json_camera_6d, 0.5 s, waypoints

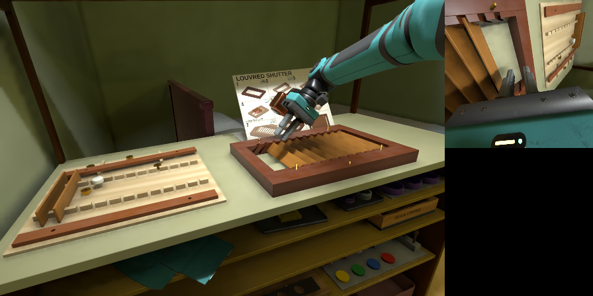R 185 -43 734, -59 80 9, -75 -50 -44, 20. Base. Camera 346, -7 -93 -37
{"arm": {"position": [0.185, -0.043, 0.734], "rotation": [0.305, 0.329, -0.894, -0.748, -0.498, -0.439], "gripper": 0.020}, "base": [0.000, 0.000, 0.000]}

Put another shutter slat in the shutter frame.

{"arm": {"position": [-0.019, -0.014, 0.688], "rotation": [0.309, 0.333, -0.891, -0.867, -0.288, -0.408], "gripper": 0.020}, "base": [0.000, 0.000, 0.000]}
